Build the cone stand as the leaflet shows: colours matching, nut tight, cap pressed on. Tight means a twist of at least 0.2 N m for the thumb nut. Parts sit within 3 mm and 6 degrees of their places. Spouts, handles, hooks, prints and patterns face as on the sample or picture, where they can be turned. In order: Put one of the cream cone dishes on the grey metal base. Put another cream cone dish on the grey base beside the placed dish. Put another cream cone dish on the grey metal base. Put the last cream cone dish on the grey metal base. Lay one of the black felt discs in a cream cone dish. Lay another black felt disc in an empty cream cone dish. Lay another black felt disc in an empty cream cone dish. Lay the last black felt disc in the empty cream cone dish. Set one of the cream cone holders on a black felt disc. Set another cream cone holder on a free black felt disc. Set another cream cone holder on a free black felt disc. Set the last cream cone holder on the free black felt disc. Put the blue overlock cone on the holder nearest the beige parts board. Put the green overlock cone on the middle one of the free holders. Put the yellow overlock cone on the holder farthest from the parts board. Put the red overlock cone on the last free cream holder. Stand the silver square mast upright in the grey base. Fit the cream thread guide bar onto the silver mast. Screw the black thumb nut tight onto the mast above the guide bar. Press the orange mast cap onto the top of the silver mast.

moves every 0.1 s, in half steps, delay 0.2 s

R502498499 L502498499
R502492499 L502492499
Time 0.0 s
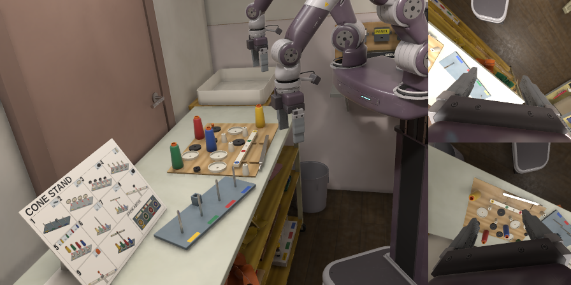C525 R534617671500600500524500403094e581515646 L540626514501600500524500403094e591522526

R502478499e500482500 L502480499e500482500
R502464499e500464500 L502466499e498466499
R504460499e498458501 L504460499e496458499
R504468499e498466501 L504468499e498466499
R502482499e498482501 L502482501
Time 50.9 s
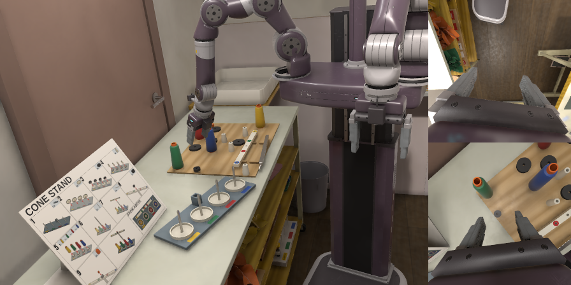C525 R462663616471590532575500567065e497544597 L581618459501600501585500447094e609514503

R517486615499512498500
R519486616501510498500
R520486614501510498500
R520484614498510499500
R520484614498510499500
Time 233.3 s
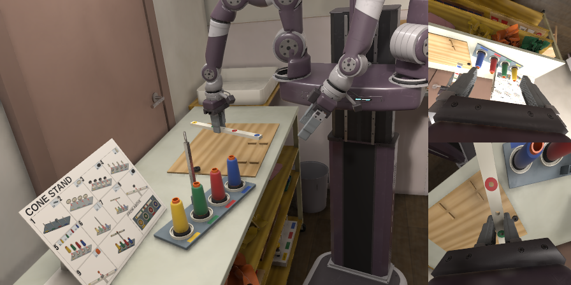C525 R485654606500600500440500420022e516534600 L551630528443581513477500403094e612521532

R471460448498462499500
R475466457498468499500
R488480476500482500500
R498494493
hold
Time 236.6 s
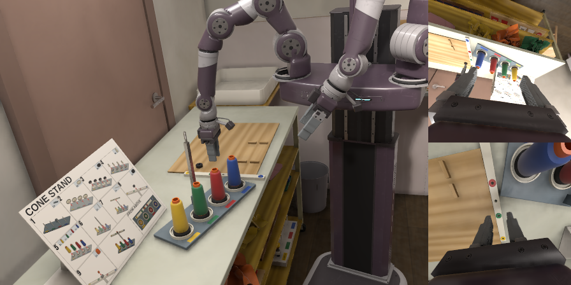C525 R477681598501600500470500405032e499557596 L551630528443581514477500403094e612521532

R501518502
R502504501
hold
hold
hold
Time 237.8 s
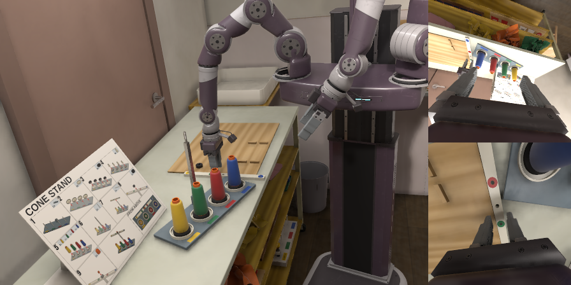C525 R478693599500600500469500405032e497567598 L551630528443581514477500403094e612521532

R502518501
R502514501
hold
hold
hold
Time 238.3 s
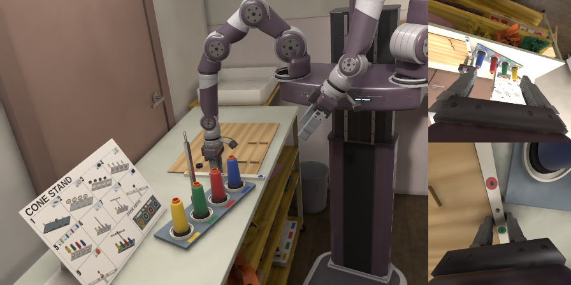C525 R478698599500600500468500405032e495573598 L551630528443581514477500403094e612521532

R501498498500500500478
hold
hold
R502498501
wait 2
R502486501
R503476503
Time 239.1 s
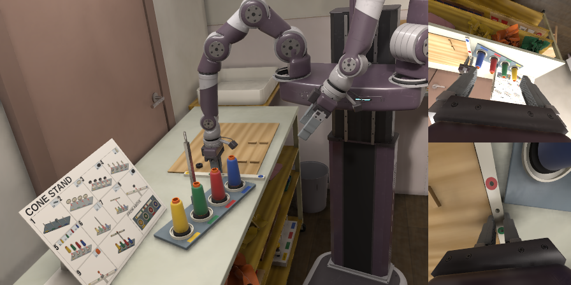C525 R478698599500600500468500405021e495573598 L551630528443581514477500403094e612521532

R508480515500496500500
R511492526500492500500
R509502526500492500500
R508506517
R504504507500498500500e505508505
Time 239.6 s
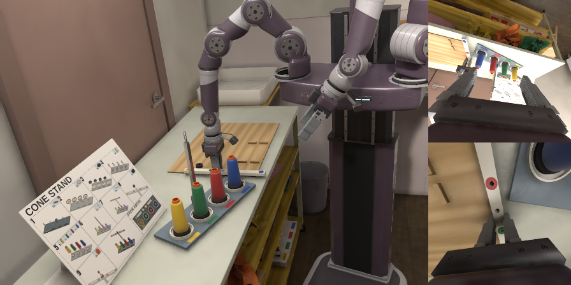C525 R479695602500600500471500404021e496570600 L551630528443581514477500403094e612521532

Re506504502
hold
hold
R502498499500500500510
R502498501500500500507
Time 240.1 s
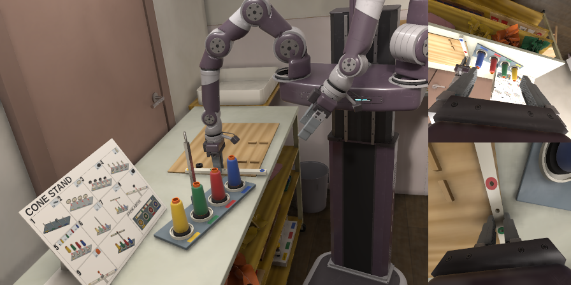C525 R480696605500600500473500404021e497571602 L551630528443581514477500403094e613521532

hold
hold
R502500499
R501504498
R501510498
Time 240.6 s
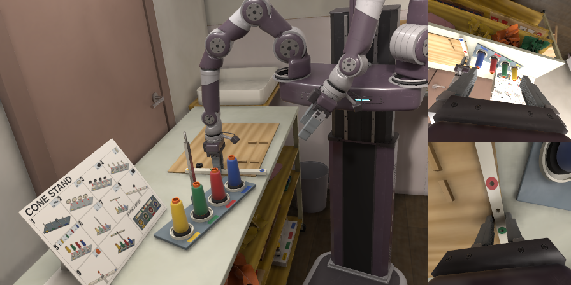C525 R480696605500600500473500404028e497571602 L551630528443581514477500403094e612521532

hold
hold
R502498501
R502498501500500500483
hold
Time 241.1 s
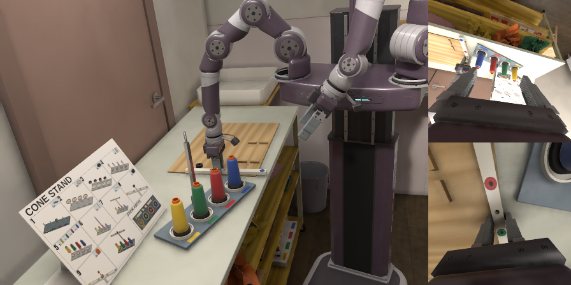C525 R479698605500600500473500404028e497573602 L551630528443581514477500403094e612521532

hold
hold
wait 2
R502478499
R500454494500496500500
R490432476500486500500
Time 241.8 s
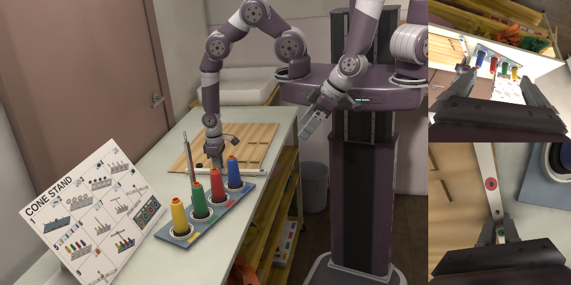C525 R480698605500600500473500404021e497573602 L551630528443581514477500403094e612521532

R480418459500474500500
R474410447500466500500
R471408442499464498500
R470408439499462498500
R470408439498462499500
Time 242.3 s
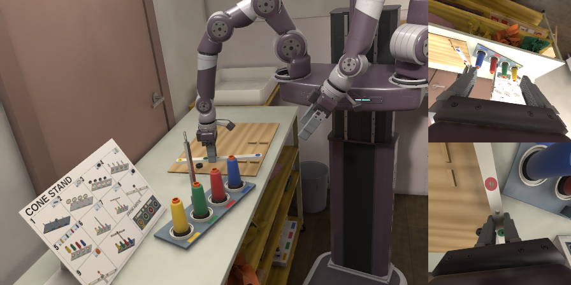C525 R475678596499600500493500400021e500557596 L551630528443581514477500403094e612521532

R470408439500462500500
R470408437500462500500
R470408437498462499500
R470408439499462498500
R470408439500462500500
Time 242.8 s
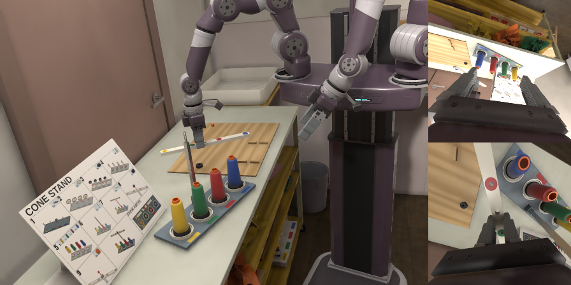C525 R467654579499600500527501404021e505540586 L551630528443581514477500403094e612521532

R470408439500462500500
R470406439500462500500
R470406439498462499500
R470408439498462499500e498470477 Le502500501
R470416439500462500500
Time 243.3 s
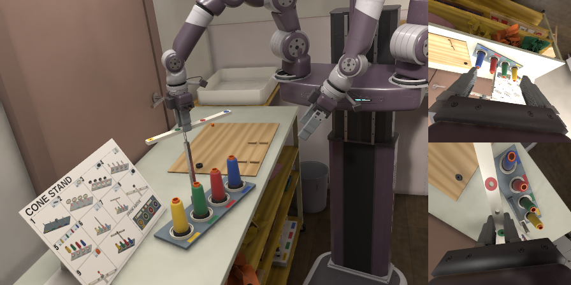C525 R458629563500600501558501419021e510530579 L551630528443581514477500403094e612521532

R472456444500466500500
R480502455500472500500
R489530474498484501500
R496538491
R502526501
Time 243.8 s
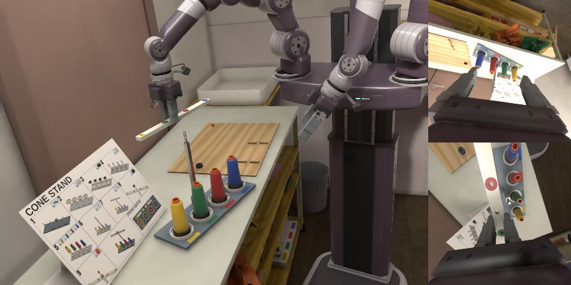C525 R451619549500600501580500440021e508527573 L551630528443581514477500403094e613521532

R503506503500500500500
R506496502
hold
hold
R502498501
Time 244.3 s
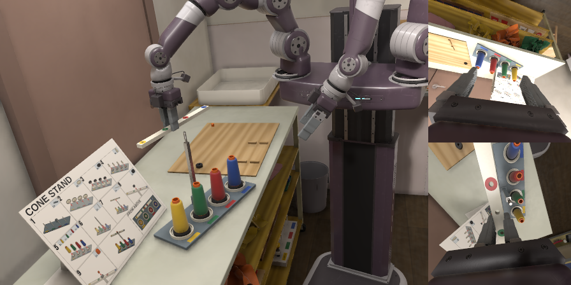C525 R451623549500600500580500440021e506530572 L551630528443581514477500403094e613521532

hold
hold
hold
hold
hold
hold
R504496501
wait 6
R517498492500502500500
R529498485e511484491 Le502500501
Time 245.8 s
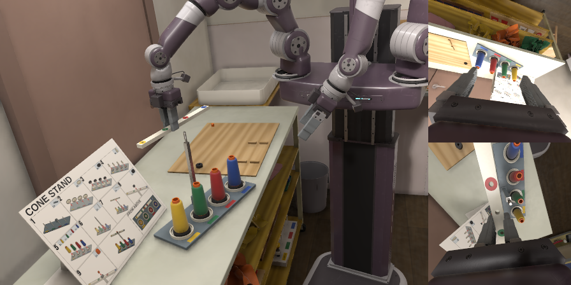C525 R451623549500600500580500440021e506530572 L551630528443581514477500403094e613521532

R534500483500502500500
R529502485500504500500
R519506493
R509508498
R504510501
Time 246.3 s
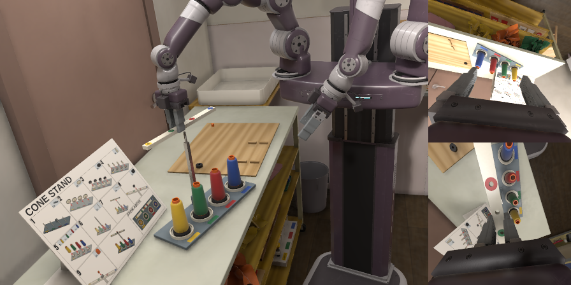C525 R457624546500600500579500439021e508528570 L551630528443581514477500403094e613521532

R504510501
R502510501
R504508501
R504504501
hold
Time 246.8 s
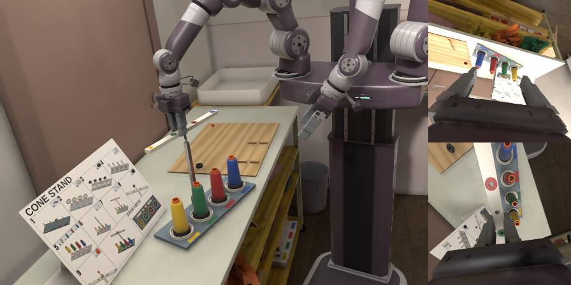C525 R457627545500600500579500438021e508529570 L551630528443581514477500403094e613521533

hold
hold
R502508501
R502520501
R504528501
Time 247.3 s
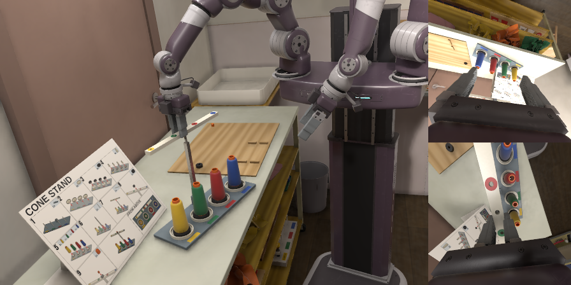C525 R457628545500600500579500438021e507529570 L551630528443581514477500403094e613521533

R502528499
R504522499
R506520502500500500513
R506522502
hold
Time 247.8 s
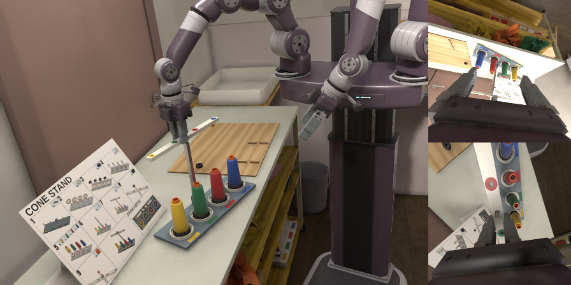C525 R457633545500600500579500438024e505532569 L551630528443581514477500403094e613521532

hold
hold
hold
R504496501
hold
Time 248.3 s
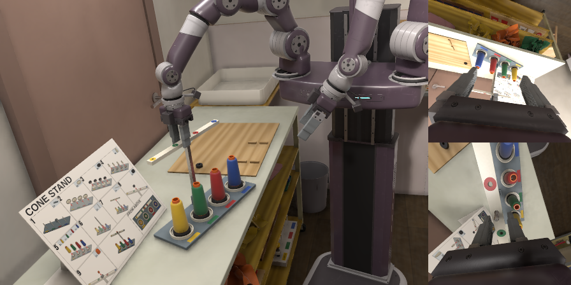C525 R457636545500600500579500438034e505534568 L551630528443581514477500403094e613521532

hold
hold
hold
hold
R502494501
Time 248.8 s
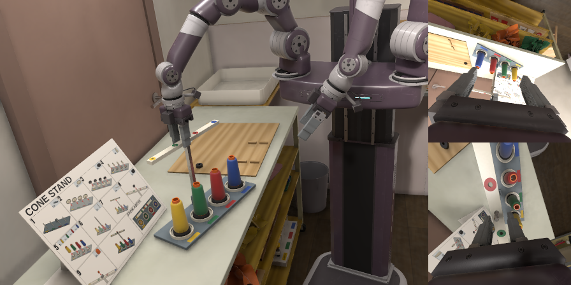C525 R457636545500600500579500438034e505534568 L551630528443581514477500403094e613521533

R502476501
R502454501
R503426505
R504410514500496500509
R506432543500490500500
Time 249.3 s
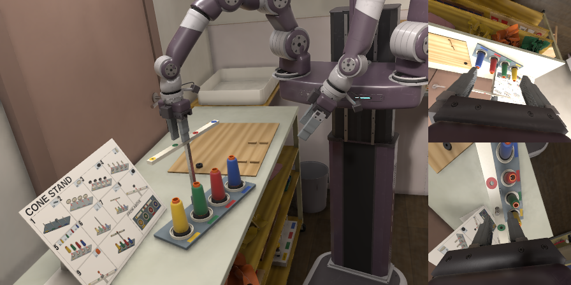C525 R457630545500600500579500438034e506531569 L551630528443581514477500403094e613521532

R507474577500484500500
R505518593501480498500
R504548595502480499500
R504562595502480501500
R507564593502480501500
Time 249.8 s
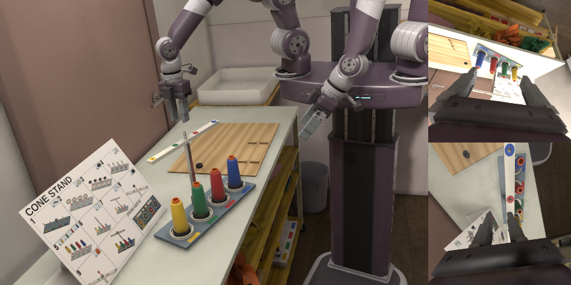C525 R458622561500600499586499449035e511523577 L551630528443581514477500403094e613521532

R509564594502480501500
R507564593502480501500
R506564595500480500500
R506564595499480502500
R507566593501480502500
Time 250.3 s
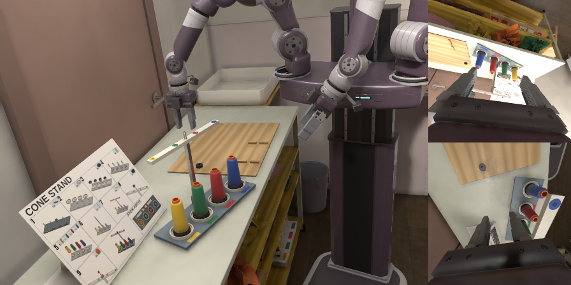C525 R458640586501600500594499465043e505530588 L551630528443581514477500403094e613521532

R507566593504480501500
R506568589502480501500
R505574585502480501500
R505586570502484501500
R504596551501490502500
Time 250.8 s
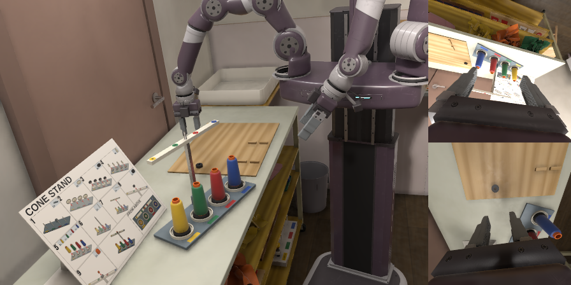C525 R459657610501600499598499483043e498541602 L551630528443581514477500403094e613521532

R504602528501494502500
R502600513
R503580503
R502554501
R502526499
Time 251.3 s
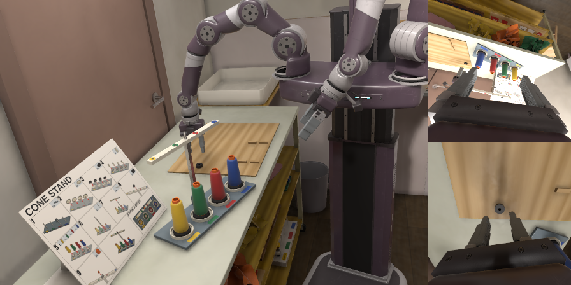C525 R459683620501600499599499490043e491562611 L551630528443581514477500403094e613521532

R502508499
hold
R502498501
hold
hold
hold
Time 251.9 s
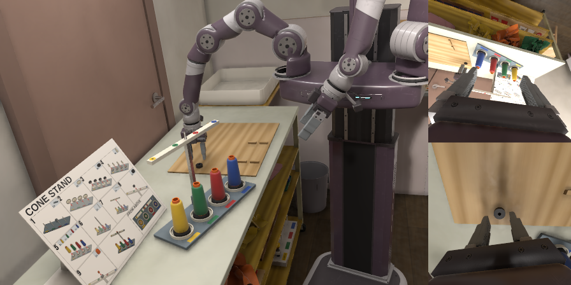C525 R459688620500600500599500490043e490569611 L551630528443581514477500403094e613521532

hold
hold
R501498498
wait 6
R502514499
R502528499
R502534499
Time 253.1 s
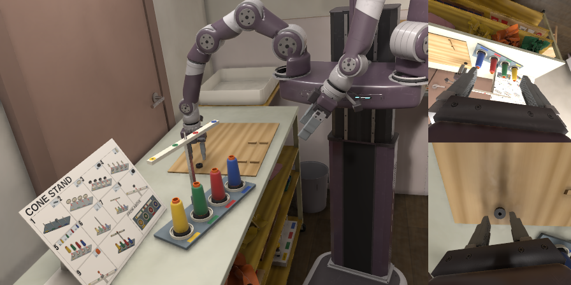C525 R459688620500600500599500490043e490569611 L551630528443581514477500403094e613521532

R502530499
R502526499
R502520501
R502512501
hold
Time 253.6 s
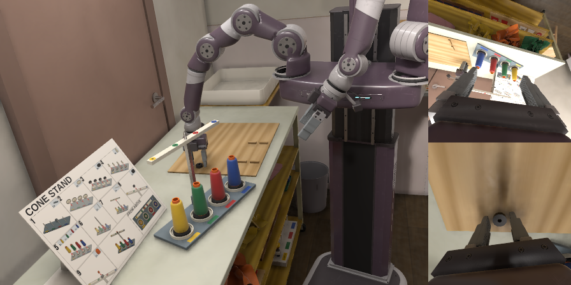C525 R459697620500600500599500490043e489576611 L551630528443581514477500403094e613521532

hold
R500498500500500500495
hold
R502498499500500500495
hold
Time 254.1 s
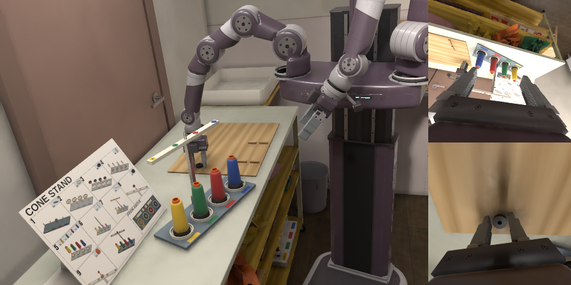C525 R459698620500600500599500490038e489578612 L551630528443581514477500403094e613521532

R502498499500500500495
hold
R502498501500500500495
hold
hold
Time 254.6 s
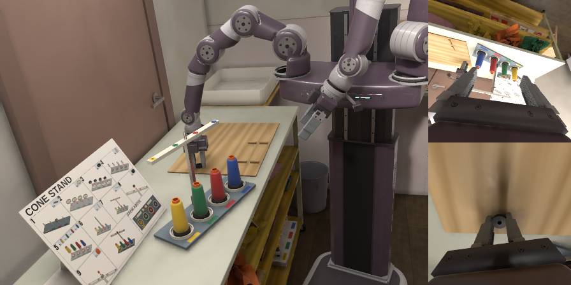C525 R459698620500600500599500490028e489578611 L551630528443581514477500403094e613521532

hold
R501476498
R501452498500500500505
R502424501
R504404499500500500500
R502390499
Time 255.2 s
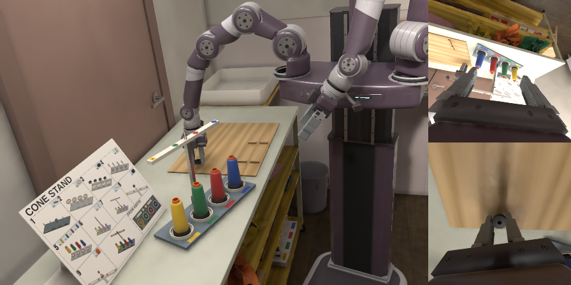C525 R459692620500600500599500490028e489574611 L551630528443581514477500403094e613521532

R502386499
R502386492
R502390480
R502398457
R504410437
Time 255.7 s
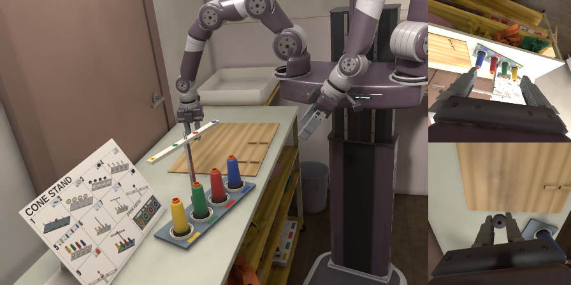C525 R459663619499600500599501490028e495549609 L551630528443581514477500403094e613521532

R503426416
R503438403
R504446397
R504448397e527474448
R504448397
